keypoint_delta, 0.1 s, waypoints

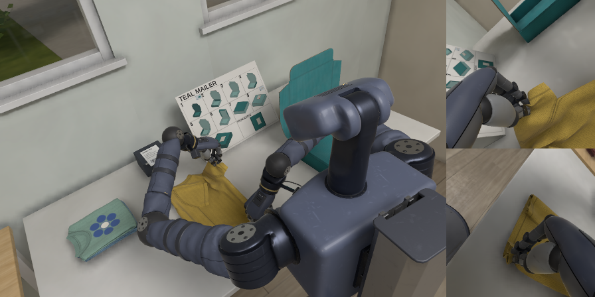R 12 859 631, 11 99 8, -82 13 -56, 0, tips 14 43 125, 22 53 126, 7 53 126, -13 47 122, -28 49 109. L -142 797 890, 9 99 7, -82 11 -57, 0, tips 16 -41 125, 22 -55 127, 4 -49 126, -13 -47 122, -28 -49 110. Base. Camera 902, -9 63 77, 99 14 0

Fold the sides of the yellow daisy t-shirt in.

R489499492510497508510499508t507542474i495473487m498487493r500500500l500500500 L479495490502500500502500500t505458474i496527486m501514492r500500500l500500500 B500500500
